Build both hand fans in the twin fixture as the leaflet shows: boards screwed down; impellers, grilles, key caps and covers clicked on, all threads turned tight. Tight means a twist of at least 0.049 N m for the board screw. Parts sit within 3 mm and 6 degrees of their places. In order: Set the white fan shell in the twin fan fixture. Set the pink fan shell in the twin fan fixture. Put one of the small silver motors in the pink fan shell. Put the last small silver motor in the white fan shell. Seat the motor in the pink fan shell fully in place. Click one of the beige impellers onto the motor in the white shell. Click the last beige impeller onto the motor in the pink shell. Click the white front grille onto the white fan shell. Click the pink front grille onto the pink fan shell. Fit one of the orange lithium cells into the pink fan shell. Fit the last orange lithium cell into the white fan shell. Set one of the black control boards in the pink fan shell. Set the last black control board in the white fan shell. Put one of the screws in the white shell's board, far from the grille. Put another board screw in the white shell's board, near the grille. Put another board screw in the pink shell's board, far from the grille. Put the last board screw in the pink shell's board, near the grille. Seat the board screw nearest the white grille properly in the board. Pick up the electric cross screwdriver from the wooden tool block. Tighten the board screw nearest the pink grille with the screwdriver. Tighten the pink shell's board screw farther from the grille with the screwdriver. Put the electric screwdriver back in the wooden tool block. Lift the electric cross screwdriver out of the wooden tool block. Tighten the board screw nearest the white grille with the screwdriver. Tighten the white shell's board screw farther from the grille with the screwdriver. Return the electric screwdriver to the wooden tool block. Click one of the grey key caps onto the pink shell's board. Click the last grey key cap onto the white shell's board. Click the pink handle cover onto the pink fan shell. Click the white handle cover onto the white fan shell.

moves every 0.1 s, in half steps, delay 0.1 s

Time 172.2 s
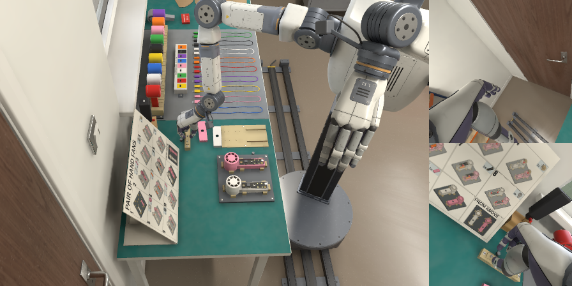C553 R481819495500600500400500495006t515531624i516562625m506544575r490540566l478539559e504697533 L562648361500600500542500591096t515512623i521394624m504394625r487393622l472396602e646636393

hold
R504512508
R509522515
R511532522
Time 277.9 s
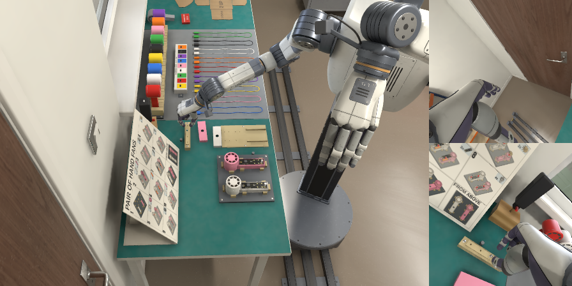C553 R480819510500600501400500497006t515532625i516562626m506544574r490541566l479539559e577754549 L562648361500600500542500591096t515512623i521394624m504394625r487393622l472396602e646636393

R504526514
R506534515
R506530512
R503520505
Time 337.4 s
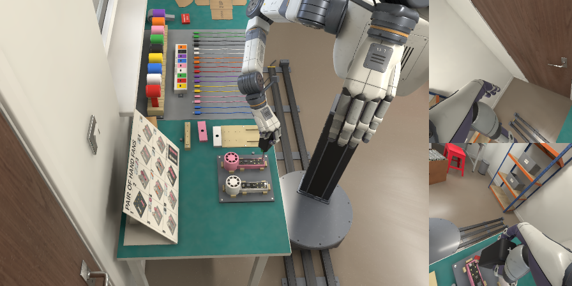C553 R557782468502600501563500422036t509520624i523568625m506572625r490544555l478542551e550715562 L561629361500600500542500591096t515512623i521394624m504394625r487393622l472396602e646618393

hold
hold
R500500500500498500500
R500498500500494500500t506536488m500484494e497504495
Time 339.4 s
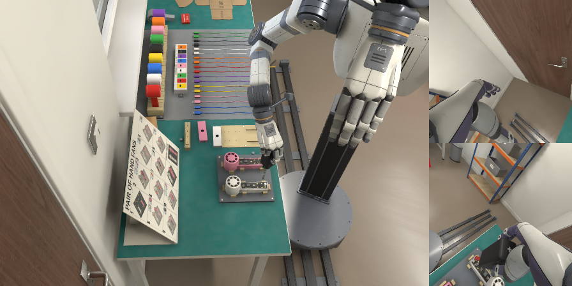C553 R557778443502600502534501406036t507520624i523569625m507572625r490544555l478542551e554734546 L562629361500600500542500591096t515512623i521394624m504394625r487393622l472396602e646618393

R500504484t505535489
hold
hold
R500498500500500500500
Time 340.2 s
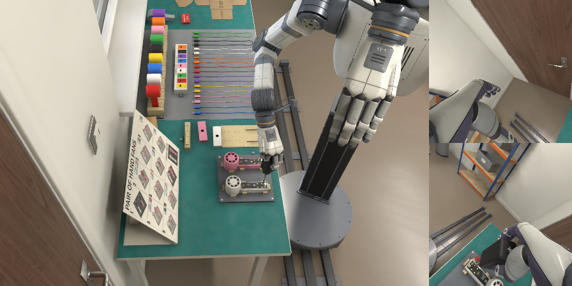C553 R557778440502600501528501404035t506520623i523569625m507572625r490544555l478542551e558738542 L562629361500600500542500591096t515512623i521394624m504394625r487393622l472396602e646618393

R504504501
R504506501499498494500
R504506501498498496500
R503508500500498497500
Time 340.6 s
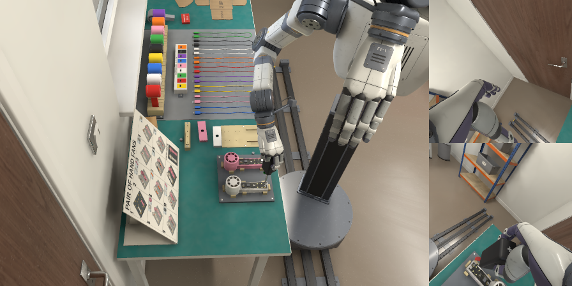C553 R558779440505600501529499404035t506520623i523569625m507573625r490544555l478542551e557737542 L561629361500600500542500591096t515512623i521394624m504394625r487393622l472396602e646618393

R500508500
hold
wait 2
Rt505527492i499488496m500486495
Rt504522495i500490497m500488496
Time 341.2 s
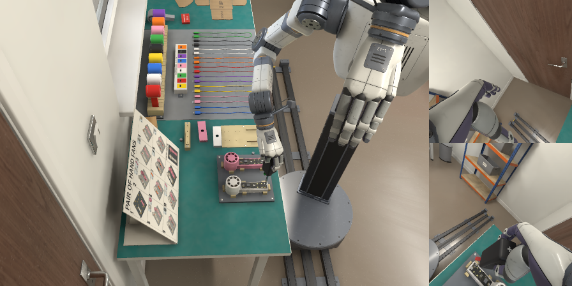C553 R558781440505600500530499404035t506520623i523568625m507573625r490544555l478542551e557737542 L562629361500600500542500591096t515512623i521394624m504394625r487393622l472396602e646618393

Rt503519496i500492498m500490497
Rt503516497i500494498m499491497
Rt503514498m499492498
Rt503513498i499495499m499493498
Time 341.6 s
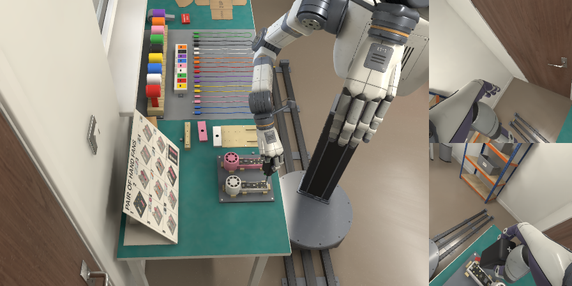C553 R558781440505600500530499404036t506519623i524568625m508573625r490544555l478542551e557737542 L562629361500600500542500591096t515512623i521394624m504394625r487393622l472396602e646618393

Ri499496499
Rt504512498m499494498
Rm499494499
Rt503511499
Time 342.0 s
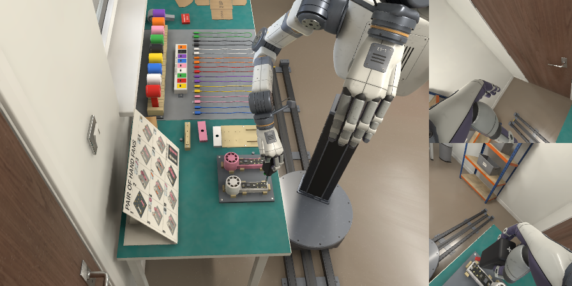C553 R558781440505600500530499404037t507519624i524569625m507573625r490544555l478542551e557737542 L562629361500600500542500591096t515512623i521394624m504394625r487393622l472396602e646618393

hold
Rt503509499i500497499m500495499
Rt504508499m500496499r500499501
Rt504507500i500498500m500497499l501500501
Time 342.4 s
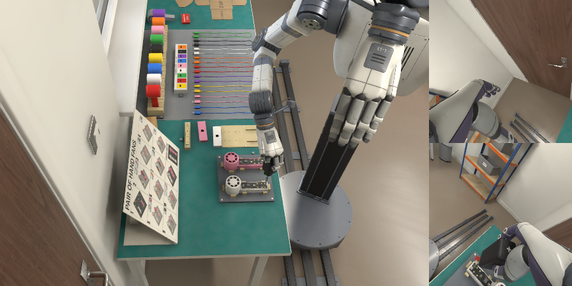C553 R558781440505600500530499404038t508519624i524569625m507573626r490544555l478542551e557737542 L562629361500600500542500591096t515512623i521394624m504394625r487393622l472396602e646618393

Rt503506499m499497499r500499502l501500502
Rr500499502l501499502
Rt502505499m499497499r500499502l500499502
Rr500499502l500499502
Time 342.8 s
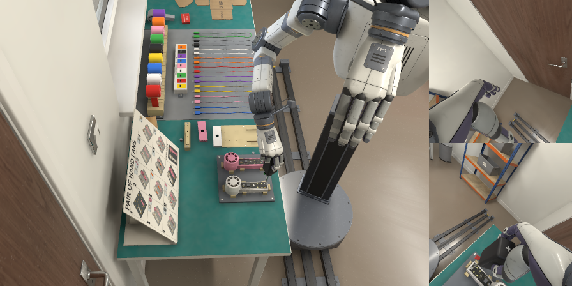C553 R558781440505600500530499404039t511518624i524570626m507573625r490542557l479541552e557737542 L562629361500600500542500591096t515512623i521394624m504394625r487393622l472396602e646618393

Rm500498500
Rr500500502
Rt501505500l501500501
Ri500498499
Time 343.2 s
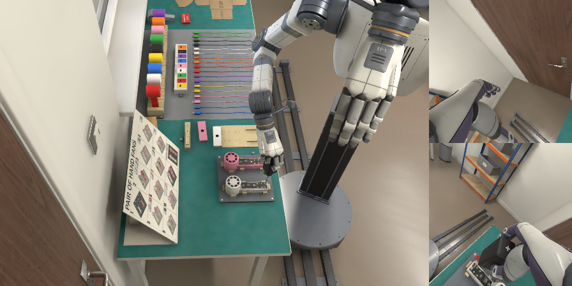C553 R558781440505600500530499404039t512518624i524570626m507573626r490541560l478540554e557737542 L562629361500600500542500591096t515512623i521394624m504394625r487393622l472396602e646618393

hold
Ri500499500l500500501
Rt501504500r500499501
hold
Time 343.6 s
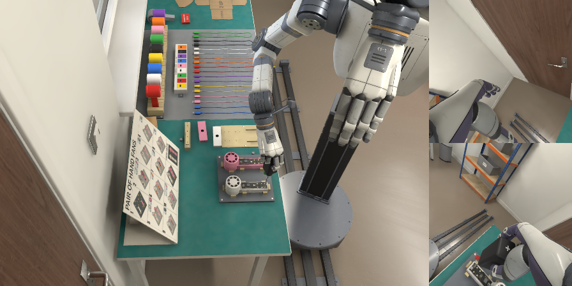C553 R558781440505600500530499404039t512518624i524571625m507573626r490542561l479540555e557737542 L562629361500600500542500591096t515512623i521394624m504394625r487393622l472396602e646618393

Rr500499501l500500501
Rt501504499r499500501
hold
Rr500500501
Rt501503500l501499501
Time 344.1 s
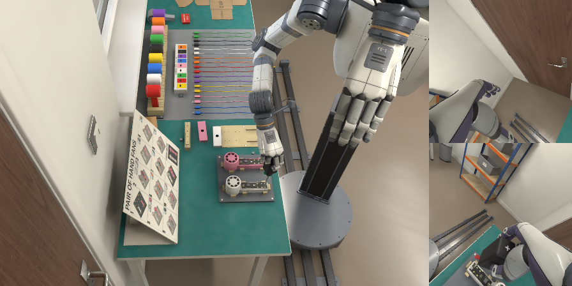C553 R558781440505600500530499404039t513518624i524571626m507573626r490541562l478540556e557737542 L562629361500600500542500591096t515512623i521394624m504394625r487393622l472396602e646618393

hold
Rt500506499i499496499r500500501
Rt498517497i499491498m499493498r500500499l500500499
Rt499530492i498485496m499487495r500501498l500501498
Rt501536488i498482494m499483493r500500497
Rr500500497l501501498
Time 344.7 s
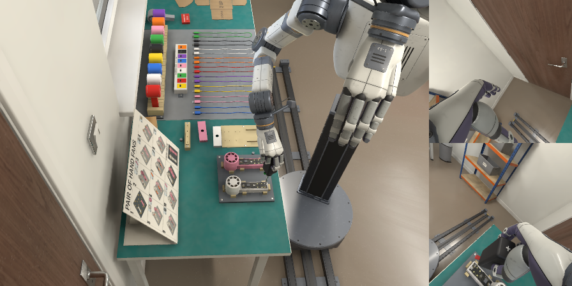C553 R558781440505600500530499404037t510519624i524570625m507572626r490541562l479540556e557737542 L562629361500600500542500591096t515512623i521394624m504394625r487393622l472396602e646618393

Rt503536489i498482495m499482494r500500497l500501498
Rt504536488l500501498
Rr500501497l500500498
Ri497484495l500501498
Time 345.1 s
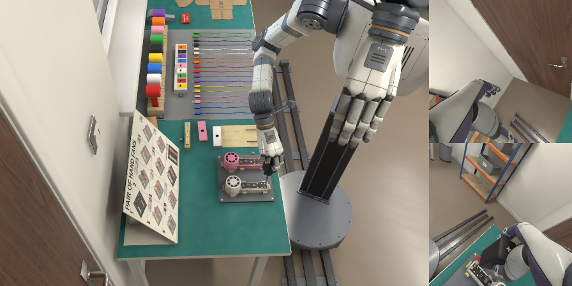C553 R558781440506600501530499404035t507520624i524568625m507572625r490541559l479541554e557737542 L562629361500600500542500591096t515512623i521394624m504394625r487393622l472396602e646618393

hold
Rr499501499l500501499
hold
R502500501t503519496i499491498m500490497
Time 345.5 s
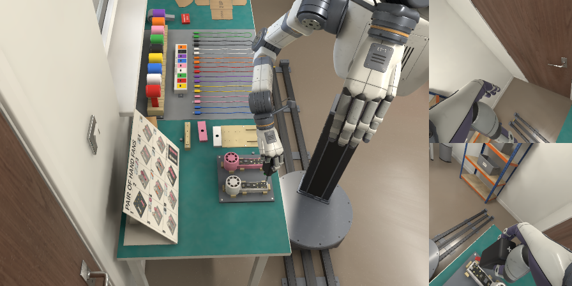C553 R558781440506600501530499404035t506520624i523569625m507572626r490542557l478542552e557737542 L562629361500600500542500591096t515512623i521394624m504394625r487393622l472396602e646618393

Rt501500500i501500500m500499500r501499500
Rt500498500i500502500m500502500
Rt500497500i500504500m500504500
hold
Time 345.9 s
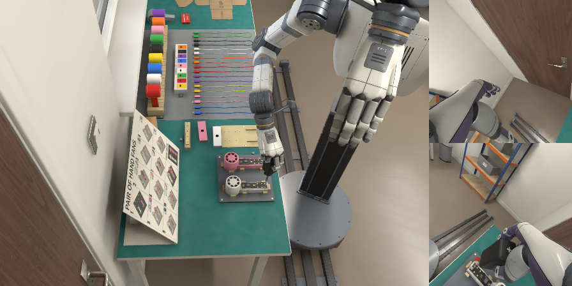C553 R559781440505600500530499404039t506518624i524570625m507573626r491542556l478542551e557737542 L562629361500600500542500591096t515512623i521394624m504394625r487393622l472396602e646618393

hold
Rt503500500i500501500m499498500r499500503l500498502
Rt506502501i500501500r499499504l500499503
Rt507502501l500498505
